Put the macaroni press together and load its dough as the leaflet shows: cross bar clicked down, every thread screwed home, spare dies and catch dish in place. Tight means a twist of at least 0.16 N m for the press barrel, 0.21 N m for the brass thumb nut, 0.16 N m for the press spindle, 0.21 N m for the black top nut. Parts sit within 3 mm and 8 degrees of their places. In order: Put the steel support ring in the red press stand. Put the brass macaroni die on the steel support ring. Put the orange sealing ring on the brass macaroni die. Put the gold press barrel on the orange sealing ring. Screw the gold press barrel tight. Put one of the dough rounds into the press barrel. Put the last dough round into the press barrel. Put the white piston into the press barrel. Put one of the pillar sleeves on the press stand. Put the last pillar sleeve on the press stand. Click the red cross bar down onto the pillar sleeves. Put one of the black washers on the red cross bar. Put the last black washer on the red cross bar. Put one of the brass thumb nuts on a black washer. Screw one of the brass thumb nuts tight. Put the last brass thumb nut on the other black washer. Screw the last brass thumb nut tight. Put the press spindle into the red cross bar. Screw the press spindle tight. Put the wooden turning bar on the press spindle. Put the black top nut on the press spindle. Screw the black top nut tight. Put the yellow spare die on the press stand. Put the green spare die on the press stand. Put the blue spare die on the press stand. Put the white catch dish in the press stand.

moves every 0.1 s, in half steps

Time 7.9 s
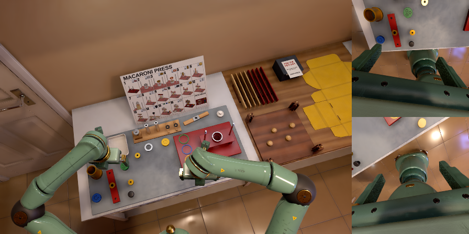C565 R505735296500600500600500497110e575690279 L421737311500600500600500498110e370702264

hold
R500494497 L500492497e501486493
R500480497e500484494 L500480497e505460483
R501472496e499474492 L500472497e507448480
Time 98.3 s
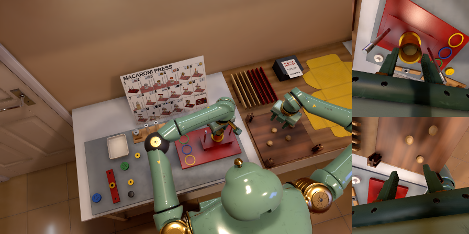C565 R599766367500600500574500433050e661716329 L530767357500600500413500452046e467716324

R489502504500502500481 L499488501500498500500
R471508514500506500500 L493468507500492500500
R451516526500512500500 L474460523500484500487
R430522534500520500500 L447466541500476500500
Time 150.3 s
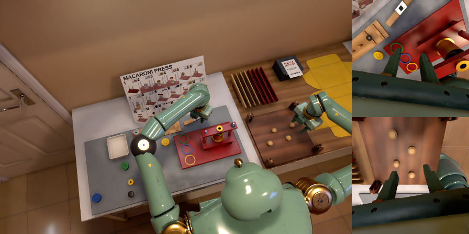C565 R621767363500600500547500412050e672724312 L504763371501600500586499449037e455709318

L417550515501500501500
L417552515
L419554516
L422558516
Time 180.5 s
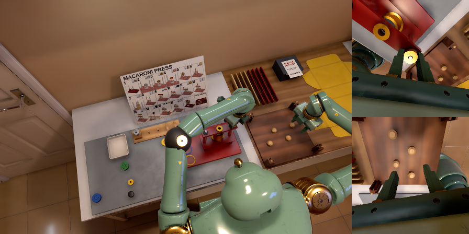C565 R621767363500600500547500412050e672724312 L546759362500600499580501560025e487700321

L500500500499608499500
L500500500499608499500
L500500500499608499500
L500500500500608497500
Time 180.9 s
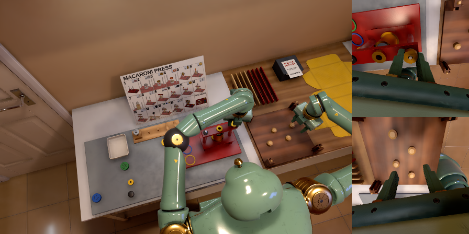C565 R621767363500600500547500412050e672724312 L546759362500600499598500482025e486708324

L501498499500608497500
L503498500499608499500
L503498500499608499500
L503498500500608497500e507546507
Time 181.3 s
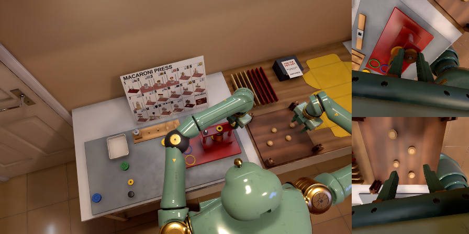C565 R621767363500600500547500412050e672724312 L546759362499600499552499415025e486716326

L501498499500608497500
L501498499500608497500
L501498499500608497500e506524502
L501498499500608497500e500510500
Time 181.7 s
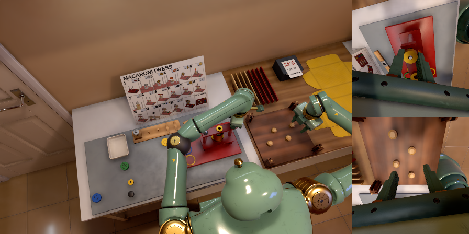C565 R621767363500600500547500412050e672724312 L546759362500600500472500404025e487724326

L501498499499608499500e503506500
L501498499499608499500e503502500
L501498499499608499500e500498500
L501498499499608499500e500496500
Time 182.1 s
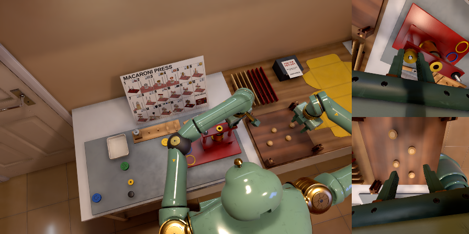C565 R621767363500600500547500412050e672724312 L546759362500600499410500456025e487725326

L501498499499608499500e503502500
L501498499500608497500e500504500
L501498499500608497500e496500499
L501500499500608497500e497498500
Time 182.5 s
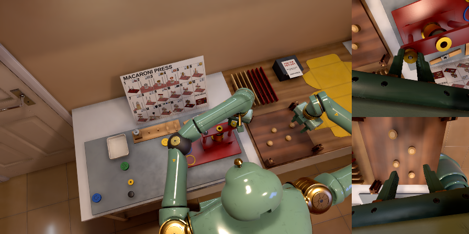C565 R621767363500600500547500412050e672724312 L546759362500600499407500537025e488725326

L501500499500608497500e497502500
L501500499499608499500e499504499
L500500497499608499500e500504500
L500498497499606499500
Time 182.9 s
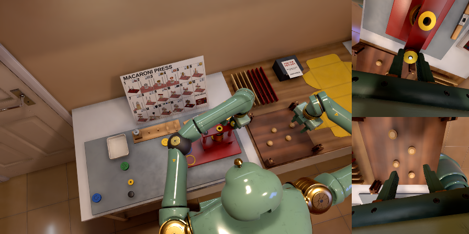C565 R621767363500600500547500412050e672724312 L546759362500600500465500594025e488725326

L501498499499606499490
L501498499497600497500
L501498499499562499500
L501498499499522499500
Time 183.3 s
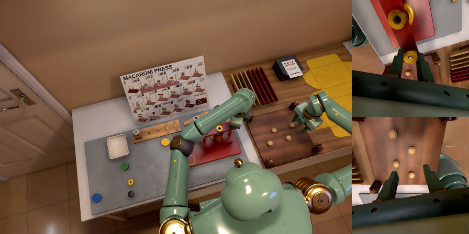C565 R621767363500600500547500412050e672724312 L546759362500600500531500595025e490730326

hold
hold
hold
hold
L500498500500492500512
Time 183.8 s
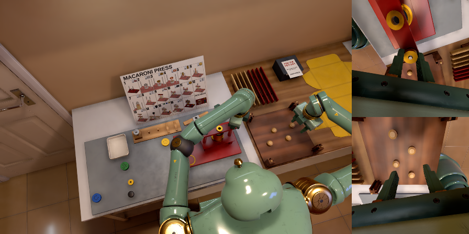C565 R621767363500600500547500412050e672724312 L546759362500600500532500595025e490731326

L500498500500480500500
L500498500500446500500
L500500497500410500500
L499498499500396500500
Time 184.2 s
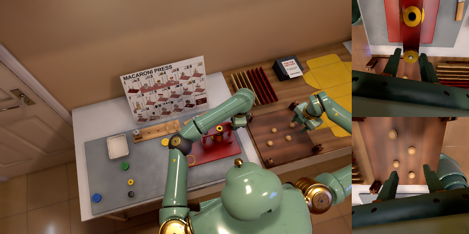C565 R621767363500600500547500412050e672724312 L546759362500600499482501598037e488727326

L499498499500394500500
L499498499500394500500
L500498497500394500500
L500498497500394500500
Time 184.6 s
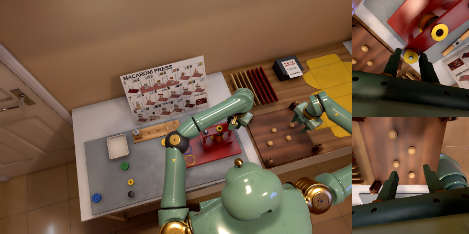C565 R621767363500600500547500412050e672724312 L546759362500600499416501554037e486718326

L500498500500394500500
L500498500500394500500
L499498499500394500500
L499500499500394503500
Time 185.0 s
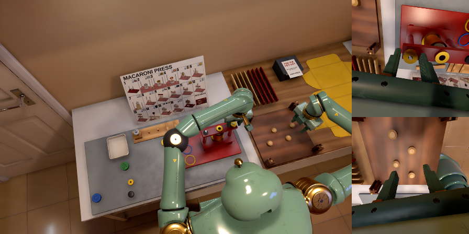C565 R621767363500600500547500412050e672724312 L546759362500600499403500475037e485710324

L500500500500394503500
L500498500500394500500
L499498499500394500500
L499498499500394500500
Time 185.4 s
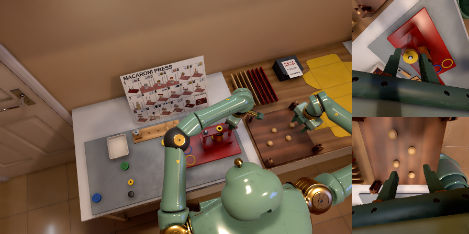C565 R621767363500600500547500412050e672724312 L546759362500600499453499412037e486702322

L501498499500394500500e505488497
L501498499500394500500e500500500
L499500499500396500500e499496499
L499498499500394500500e501494499
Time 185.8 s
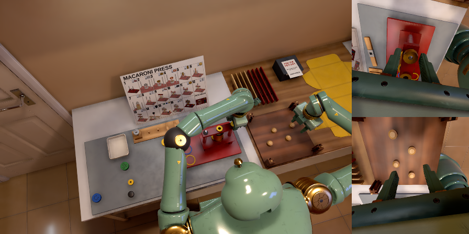C565 R621767363500600500547500412050e672724312 L546759362501600499532499405037e487700321

L499498499500394500500e500498500
L500500500500394500500e503502503
L500500500499394501500e500504500
L500498497500394500500e500504503
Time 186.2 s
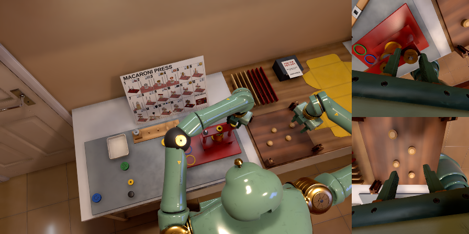C565 R621767363500600500547500412050e672724312 L546759362500600499591499459037e487700321

L500498497500394500500e500498500
L500498500500394500500e501496499
L500498500500394500500e500500500
L500500497500394500500e499502501
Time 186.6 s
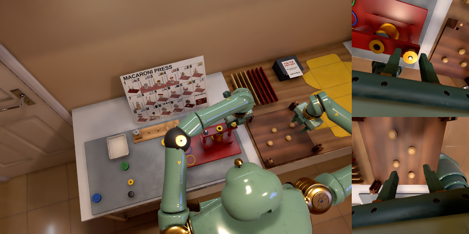C565 R621767363500600500547500412050e672724312 L546759362500600499592500539037e487700321

L499500499500394500500
L500498500500394500500
L501498499501400501480
L501498499500432500500
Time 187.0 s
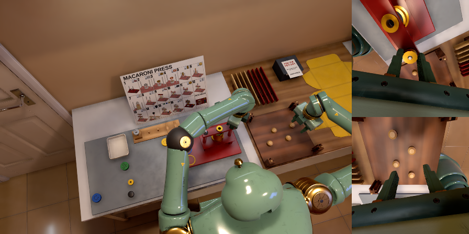C565 R621767363500600500547500412050e672724312 L546759362500600499540501592026e489695319

L499500499500470500500
L500500500500496500500
L500500500500516500500
L500500500500554500500
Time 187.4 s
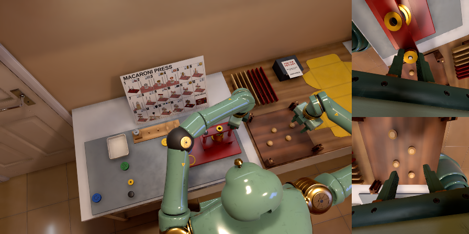C565 R621767363500600500547500412050e672724312 L546759361500600499544501590025e490694319

L500500500500592500500
L500500500500606500500
L500500500499608499500
L500500500499610499500
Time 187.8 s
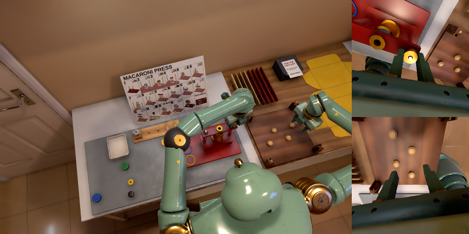C565 R621767363500600500547500412050e672724312 L546759362500600499595500531025e487702322

L500500500499610499500
L500500500499608499500
L500500500499608499500
L500500500500608497500
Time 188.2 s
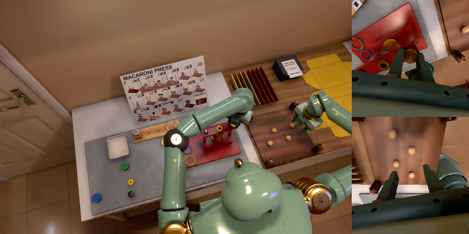C565 R621767363500600500547500412050e672724312 L546759362500600499587500451025e485710324

L500500500500608497500
L500500500500608497500
L501500499499608499500
L501498499499608499500e509544505
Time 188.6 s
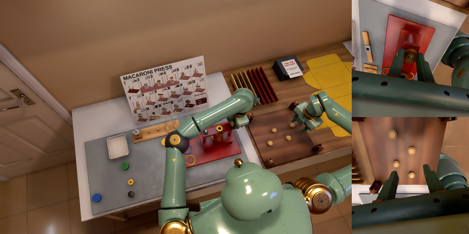C565 R621767363500600500547500412050e672724312 L546759362500600499522499403025e486718326

L501498499500608497500
L501498499500608497500
L501498499500608497500e503512500
L501498499499608499500e501502499
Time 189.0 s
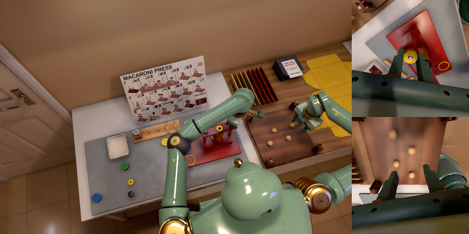C565 R621767363500600500547500412050e672724312 L546759362500600499443500418025e487725326

L501498499499608499500e503502500
L501498499499608499500e499498499
L501498499500608497500e496498499
L501498499500608497500e500502500
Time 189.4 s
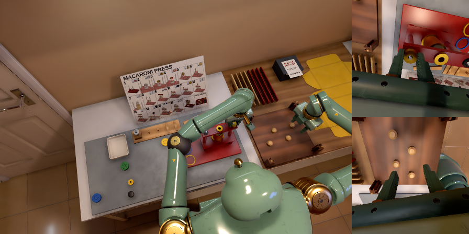C565 R621767363500600500547500412050e672724312 L546759362500600499401500487025e487725326

L501498499500608497500e500504500
L501500499500608497500e501502501
L501500499500608497500e497500500
L501500499500608497500e497500500
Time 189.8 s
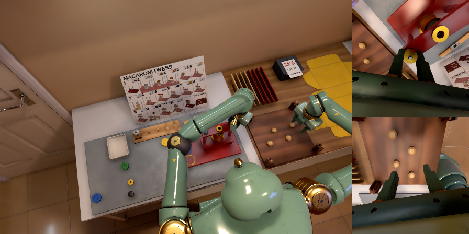C565 R621767363500600500547500412050e672724312 L546759362500600500424500565025e488725326

L500500497500608497500e494500500
L500500497499608499500
L501500499499608499500e507514501
L501498499499608499500
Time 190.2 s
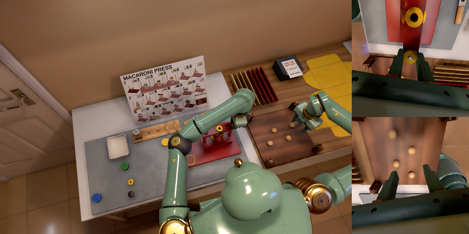C565 R621767363500600500547500412050e672724312 L546759362499600500497500600025e488726326

L500500500499600499500
L500498500499562499500
L500498500499520499500
hold
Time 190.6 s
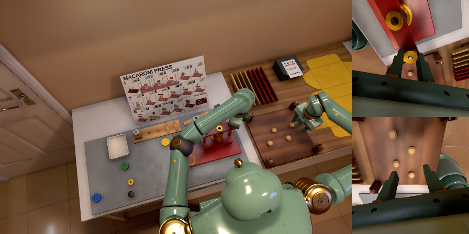C565 R621767363500600500547500412050e672724312 L546759362500600500534500594025e490730326

L500498500499500499500
hold
L500498500500498500512
L499500499500492500500
L499500499499480499500
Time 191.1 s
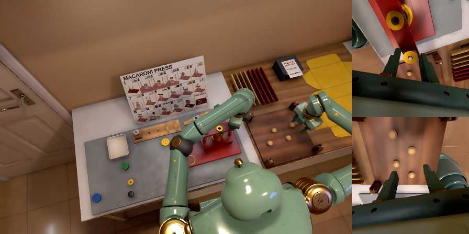C565 R621767363500600500547500412050e672724312 L546760362500600499530501595037e489730326

L499498499500444500500
L500498497500410500500
L501498499500394500500
L500498500500392500500
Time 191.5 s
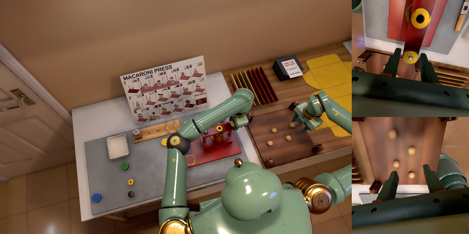C565 R621767363500600500547500412050e672724312 L546759362500600499463501593037e487724326

L499498499501392501500
L499498499501392501500
L499498499500392500500
L501498499500392500500
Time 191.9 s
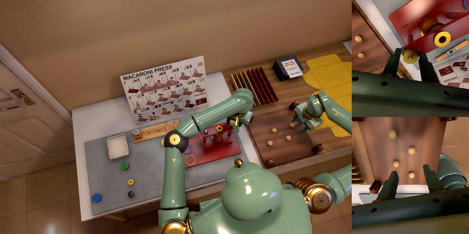C565 R621767363500600500547500412050e672724312 L546759362500600500406500535037e485715326

L501500499500394500500
L499500499500392500500
L499498499500392500500
L500496500500392500500
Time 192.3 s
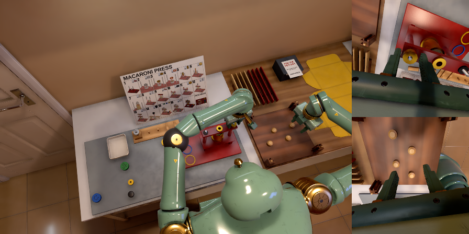C565 R621767363500600500547500412050e672724312 L546760362500600499411500454037e485708324

L500498500500392500500
L499498499500394500500
L499498499500394500500
L500498500500392500500e507490498
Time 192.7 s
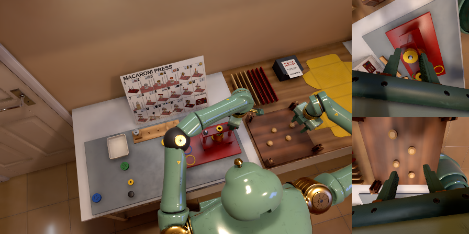C565 R621767363500600500547500412050e672724312 L546759362500600500474500403037e487700321

L501498499499392501500e500504500
L499500499500392500500e501500501
L499500499500392500500e497500500
L500498497500392500500e501500501
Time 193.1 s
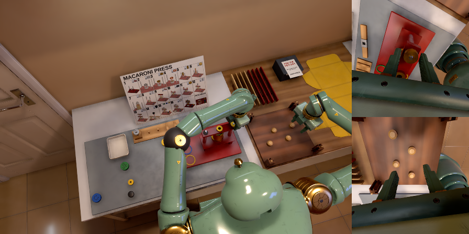C565 R621767363500600500547500412050e672724312 L546759362500600499555499416037e486700321

L501498499500392500500e501502501
L500500500500400500480e501502501
L500500500500432500500
L499498499500468500500
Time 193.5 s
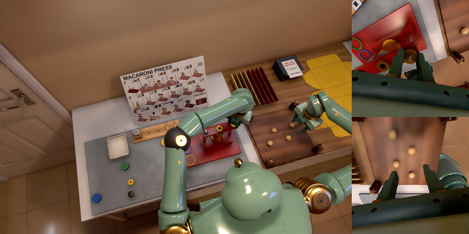C565 R621767363500600500547500412050e672724312 L546760362500600499593499464025e487700321

L497498500500496500500
L497498500500516500500
L499498499500550500500
L499498499500582500500
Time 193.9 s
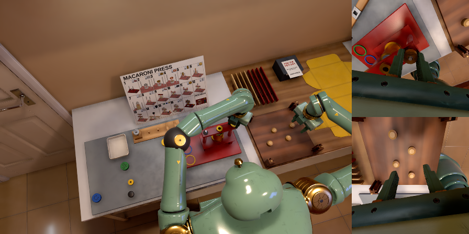C565 R621767363500600500547500412050e672724312 L546760362500600499581499441025e486701322

L499498499500596500490
L499498499500596500500
L499498499500596500500
L499498499499596499500
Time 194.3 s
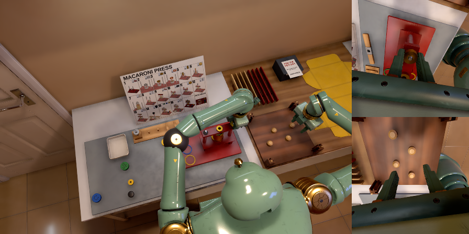C565 R621767363500600500547500412050e672724312 L546760362500600500520500402025e485709324

L499498499499596499500
L499498499499596499500
L499498499499596499500
L499498499500596500500
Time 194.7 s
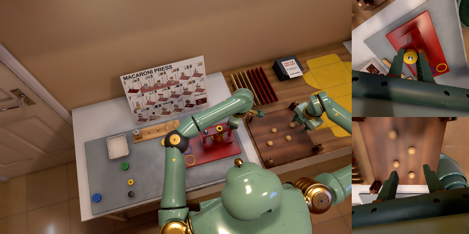C565 R621767363500600500547500412050e672724312 L546760362500600499448499414025e485717326

L499498499500596500500
L499498499499596499500
L499498499499598499500
L499498499501598499500
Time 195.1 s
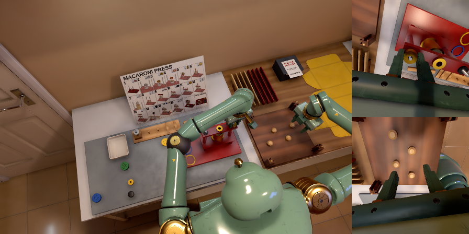C565 R621767363500600500547500412050e672724312 L546760362500600499404500471026e487724326

L500498500501598499500e503512500
L500498497500598500490e503500500
L500498497500584500500e499496499
L500498497499566499500
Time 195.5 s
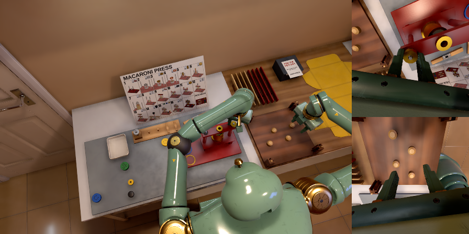C565 R621767363500600500547500412050e672724312 L546760362500600499407500536026e487725326

L499500499500558500500e500500500
L499500499500556500500
L499500499500558500500e496496499
L499500499500554500500
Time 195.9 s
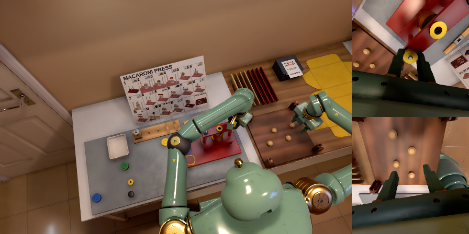C565 R621767363500600500547500412050e672724312 L546760362500600499430501571027e487725326

L499498499500534500500
hold
hold
L499500499501518499500e494496500
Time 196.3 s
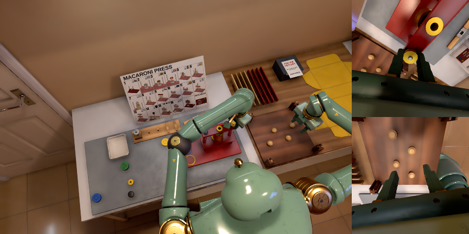C565 R621767363500600500547500412050e672724312 L546760362500600499438501579027e488725326

L499500499501536499500
L499500499500540500500
L499500499500536500500e501500501
L499500499500522500500
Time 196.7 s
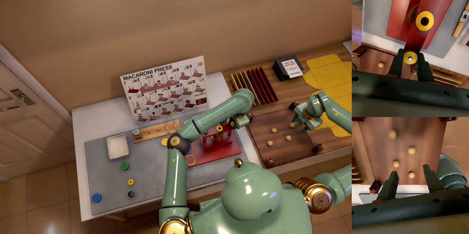C565 R621767363500600500547500412050e672724312 L546760362500600500462500593025e487726326

hold
hold
L500498500500518500500
L501498499499536499500
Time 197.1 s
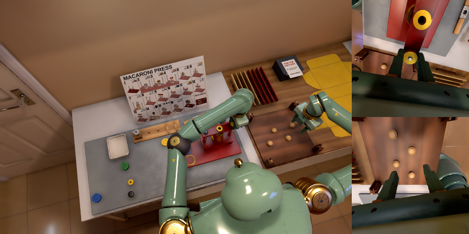C565 R621767363500600500547500412050e672724312 L546760362500600499471501596026e487726326

L501498499500542500500
L500498500500540500500
L500498500500526500500
hold
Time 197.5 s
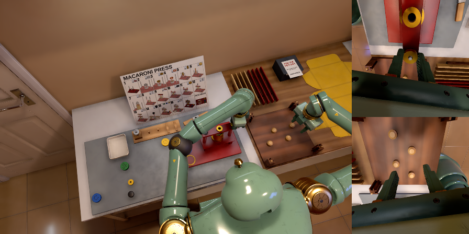C565 R621767363500600500547500412050e672724312 L546760362500600499492501600027e488728326

L499500499500504500500
hold
L499500499500502500511
hold
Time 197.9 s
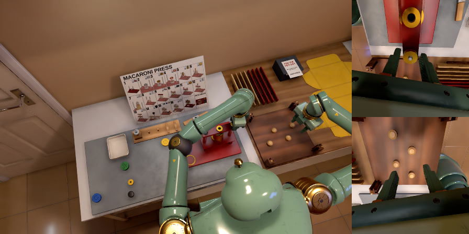C565 R621767363500600500547500412050e672724312 L546760362500600499493501600038e488728326

hold
L501498499
L501494499
L500476497500498500500
L497458495500496500505
